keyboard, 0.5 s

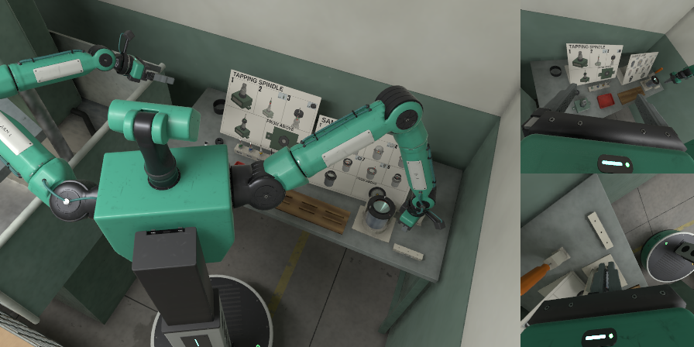R 511 1307 712, 0 100 -1, -69 -1 -72, 5. L -334 937 1098, 76 58 31, 53 -27 -80, 110. Base. Camera 2283, -1 81 59, 100 1 0

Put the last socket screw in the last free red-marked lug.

R> a43 r22 w63 q5 x5
